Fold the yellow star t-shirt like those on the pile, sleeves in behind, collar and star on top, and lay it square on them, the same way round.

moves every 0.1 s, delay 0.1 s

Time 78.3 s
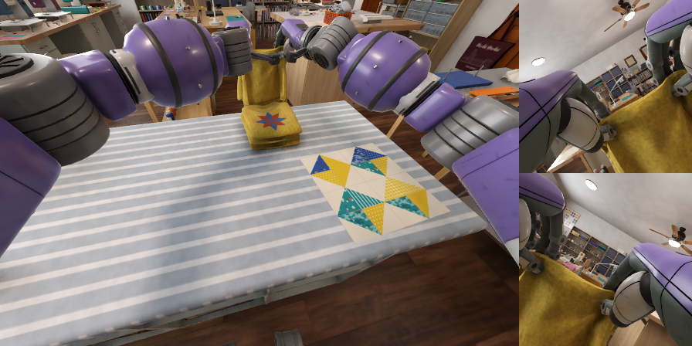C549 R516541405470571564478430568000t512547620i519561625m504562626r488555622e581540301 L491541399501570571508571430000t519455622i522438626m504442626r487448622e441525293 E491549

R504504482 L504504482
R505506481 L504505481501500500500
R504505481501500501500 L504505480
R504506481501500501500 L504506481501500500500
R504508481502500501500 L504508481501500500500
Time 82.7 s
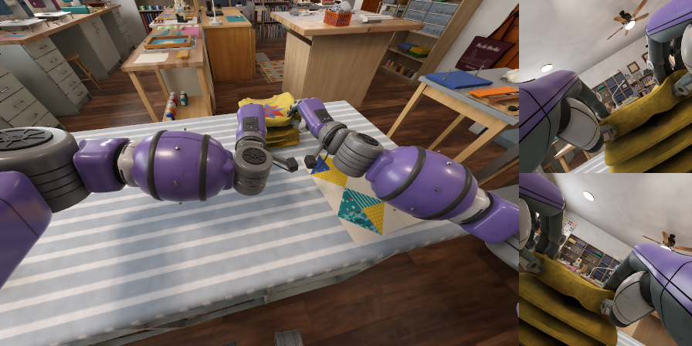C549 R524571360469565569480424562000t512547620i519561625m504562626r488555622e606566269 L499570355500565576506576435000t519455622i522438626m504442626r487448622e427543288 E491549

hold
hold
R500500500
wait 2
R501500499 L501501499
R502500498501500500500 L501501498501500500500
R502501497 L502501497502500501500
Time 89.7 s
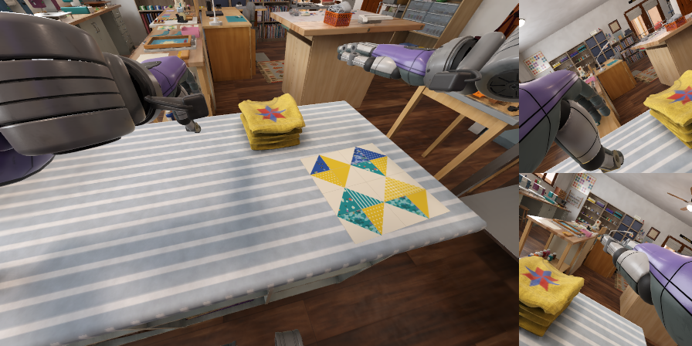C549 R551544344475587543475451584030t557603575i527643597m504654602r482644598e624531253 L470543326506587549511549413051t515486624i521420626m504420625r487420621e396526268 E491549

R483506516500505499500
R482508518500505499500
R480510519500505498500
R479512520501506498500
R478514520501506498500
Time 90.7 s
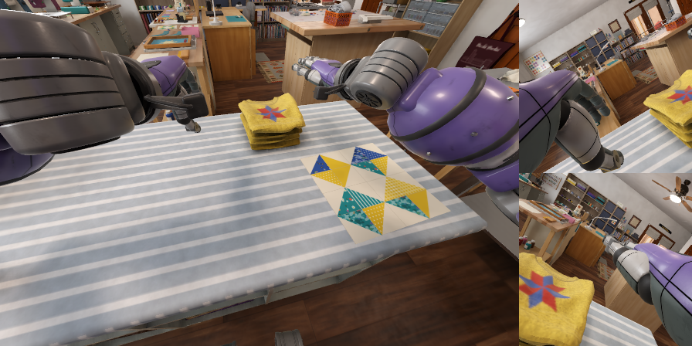C549 R532555362488587547489452587030t555604575i527644597m504654602r482645598e602553283 L470543326505587549511549413051t515486624i521420626m504420625r487420621e396526268 E491549

R479521518501505498500
R481521517501505498500
R483523515501505499500
R484523514501505499500
R486523512500504499500
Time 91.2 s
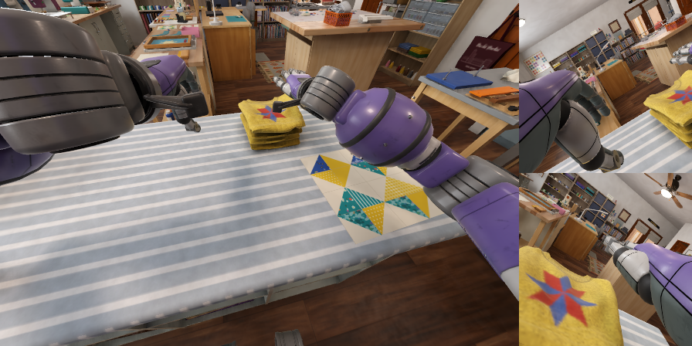C549 R521566372495587549496451587030t555604575i527644597m504654602r482645598e587560291 L470543326505587549511549413051t515486624i521420626m504420625r487420621e396526268 E491549

R487521511500503499500
R489519510501502499500
R492513507501502499500e491503503
R497507503
hold
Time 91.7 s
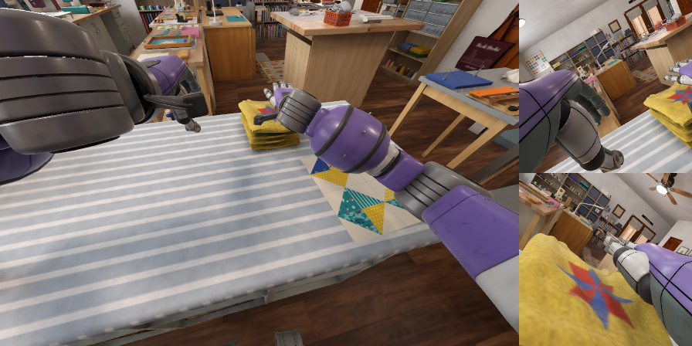C549 R516576377499587550500450587030t555604575i527644597m504654602r482645598e579565293 L470543326506587549511549413051t515486624i521420626m504420625r487420621e396526268 E491549

hold
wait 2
R500501500
R500503500
R500505500
R500506500
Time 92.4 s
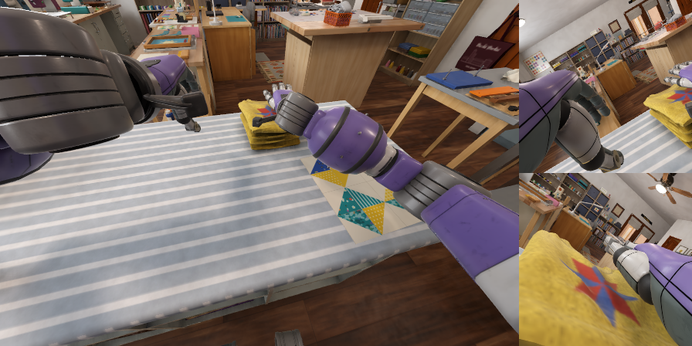C549 R516577377500587550500450587030t555604575i527644597m504654602r482645598e579565293 L470543326506587549511549413051t515486624i521420626m504420625r487420621e396526268 E491549

R500507500
R500507499
R500506499
R500506500
R500506501
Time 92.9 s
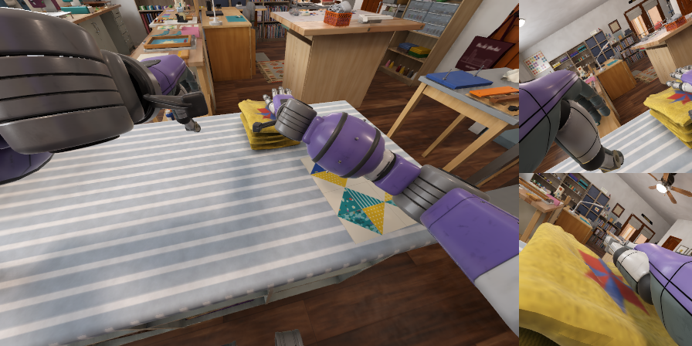C549 R516580377500587550500450587030t555604575i527644597m504654602r482645598e579566292 L470543326506587549511549413051t515486624i521420626m504420625r487420621e396526268 E491549

R500506500
R500506500
R500506500
R500506500
R500506500
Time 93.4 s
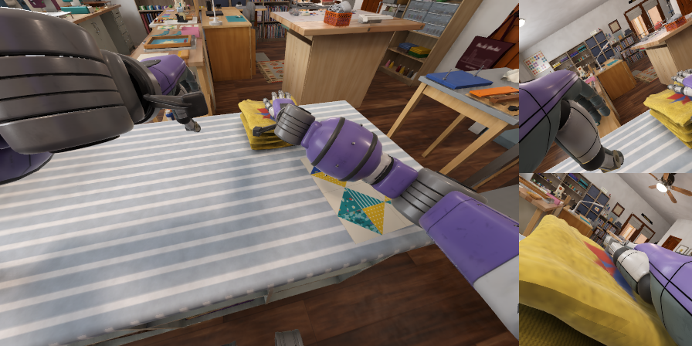C549 R516584377500587550500450587030t555604575i527644597m504654602r482645598e579568291 L470543326506587549511549413051t515486624i521420626m504420625r487420621e396526268 E491549

R500506500
R500506500
R500506500
R500507500
R500507500
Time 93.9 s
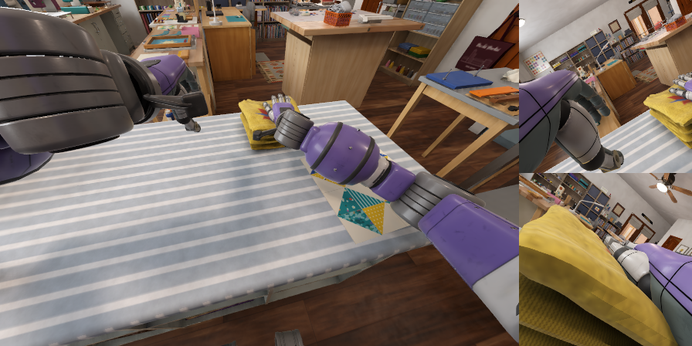C549 R515586377500587550500450587030t555604574i527644597m504654602r482645598e579569291 L470543326506587549511549413051t515486624i521420626m504420625r487420621e396526268 E491549

R500507500t501500500
R500506500
R500506500
Rt501499500
R500500501500500500500t502499500
Rt501499501
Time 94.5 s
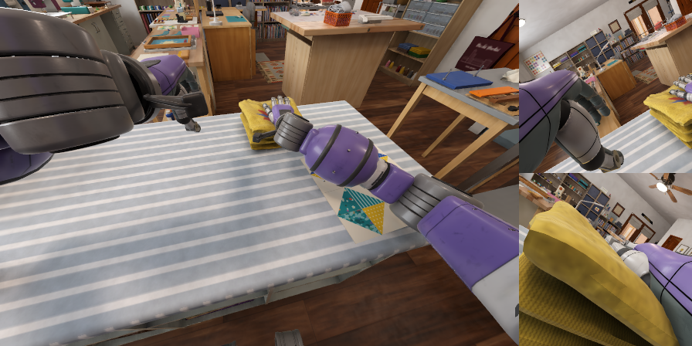C549 R515588377499587550500450587029t556604574i527644597m504654602r482645597e578570290 L470543326506587549511549413051t515486624i521420626m504420625r487420621e396526268 E491549

hold
R500502500500500499500
hold
R500502500
R500501500
R500494500500500499500
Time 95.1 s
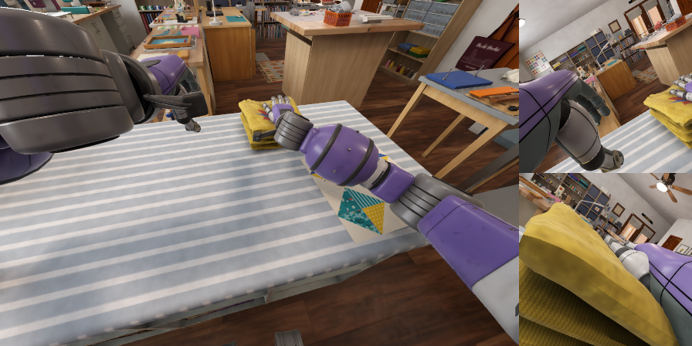C549 R515587377499587550500450587030t556604574i527644597m504654602r482645597e578570290 L470543326506587549511549413051t515486624i521420626m504420625r487420621e396526268 E491549

R500486500
R499478500
R500474500500500499500
R501474499
R503475498500499500500
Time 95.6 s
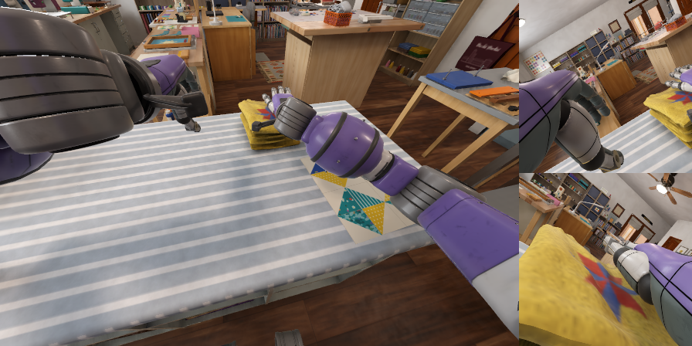C549 R515578377500587550499450587030t556604575i527644597m504654602r482645598e578567292 L470543326506587549511549413051t515486624i521420626m504420625r487420621e396526268 E491549

R506475495500497501500e511487502
R510476491499495501500
R514477487499494501500
R516479485499493502500
R517482484499493502500
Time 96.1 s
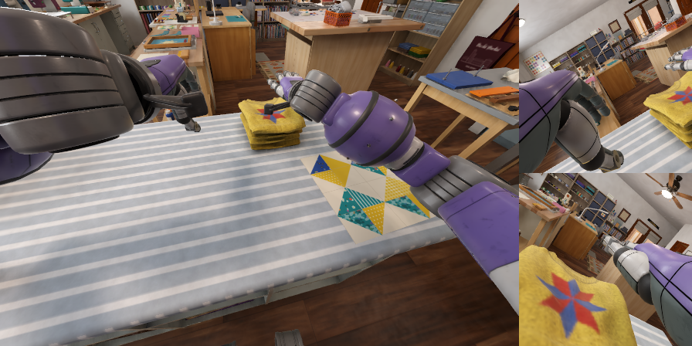C549 R520566373496587549494451587030t556604575i527644597m504654602r482645598e584561292 L470543326506587549511549413051t515486624i521420626m504420625r487420621e396526268 E491549

R518483484498494501500
R519484484498494501500
R519485485499494501500
R521487484499495501500
R522486483499495501500
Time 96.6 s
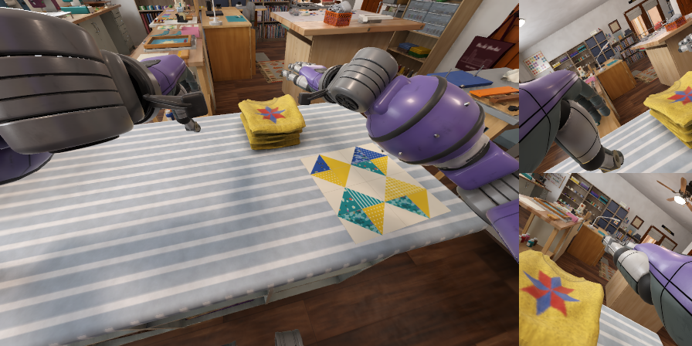C549 R529558365488588546485452587030t556604575i527644597m504654602r482645598e598556285 L470543326506587549511549413051t515486624i521420626m504420625r487420621e396526268 E491549

R522488483499495501500e527482479
R522489483499495501500
R522491483498496500500t499500500
R522492483498496500500
R520494485499496501500
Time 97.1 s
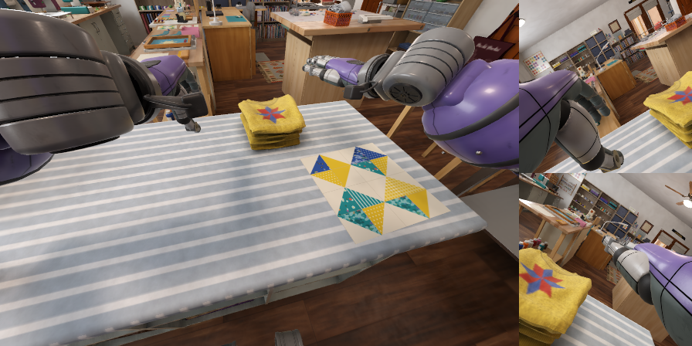C549 R540552356484589543479454586030t555604575i527644597m504654602r482645598e611548274 L470543326506587549511549413051t515486624i521420626m504420625r487420621e396526268 E491549

R520495486499497501500
R518497487499497500500
R515498489
R509499493499499500500
hold
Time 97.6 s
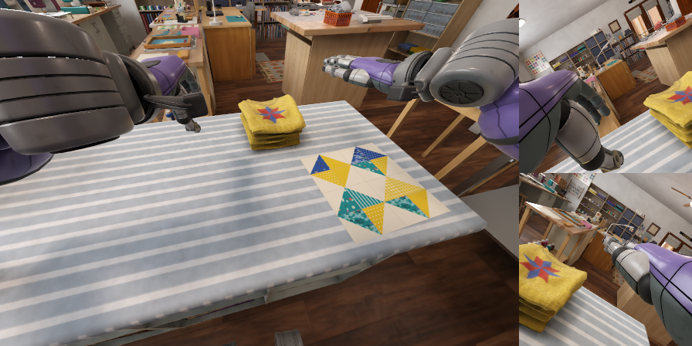C549 R549550349482589542475455585030t555604575i527644597m504654602r482645598e620540262 L470543326506587549511549413051t515486624i521420626m504420625r487420621e396526268 E491549

R501500500
hold
Rt501500500
Rt509494503i499496505m500498502
Rt522471518i498485514m500489510r501495505
Rt516441536i496473522m500472519r502487512
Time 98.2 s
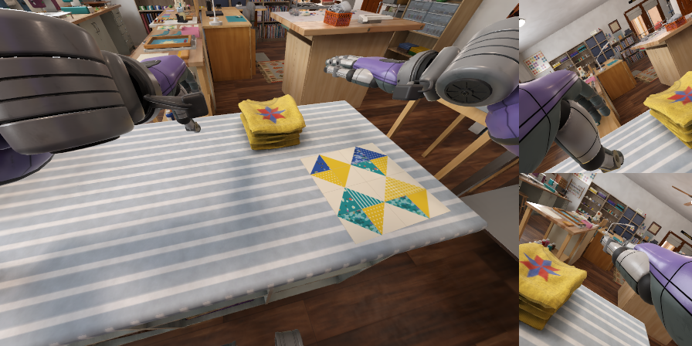C549 R549550349481589541475455586032t560600577i526641600m504652603r482645598e621538261 L470543326506587549511549413051t515486624i521420626m504420625r487420621e396526268 E491549

Rt484417545i496472519m500464518r504471520
Rt446414532i497482511m500469513r504476515
Rt447444515i498487506m500480505r503481509
Rt468468499r501488505
Rt490486497
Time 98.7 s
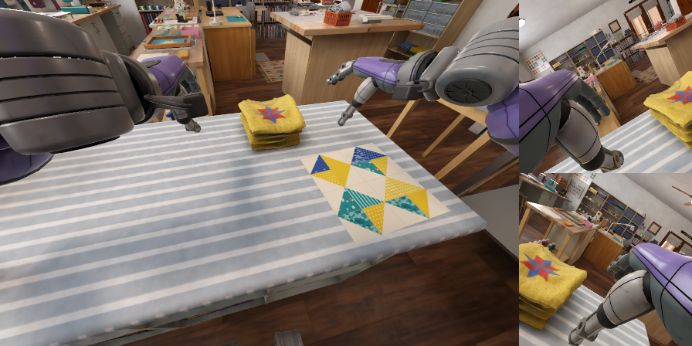C549 R549550349481589541475455586096t525497626i521609623m504609625r487613619e621538261 L470543326506587549511549413051t515486624i521420626m504420625r487420621e396526268 E491549

Rt492493498
hold
hold
hold
hold
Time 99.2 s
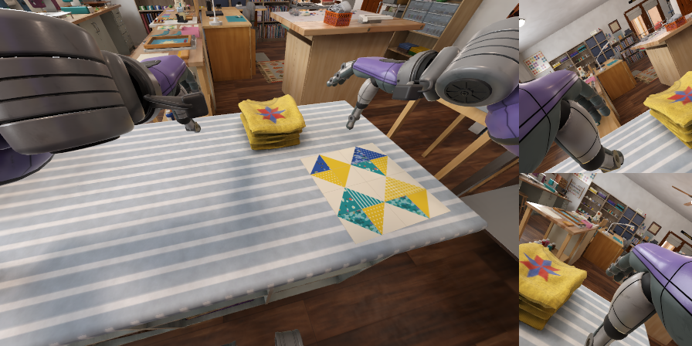C549 R549550349481589541475455586096t515487623i521606624m504607625r487607622e621538261 L470543326506587549511549413051t515486624i521420626m504420625r487420621e396526268 E491549

hold
hold
hold
hold
hold
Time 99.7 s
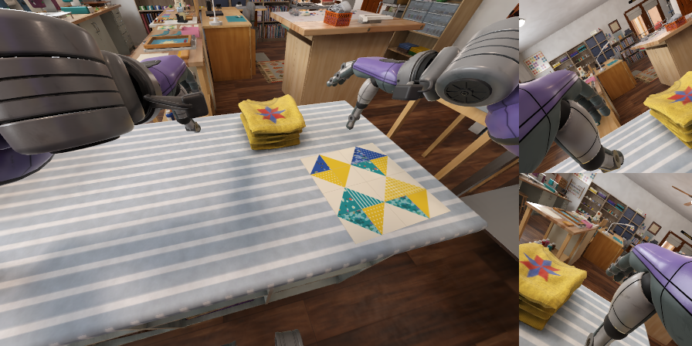C549 R549550349481589541475455586096t515487623i521606624m504607625r487607622e621538261 L470543326506587549511549413051t515486624i521420626m504420625r487420621e396526268 E491549

done
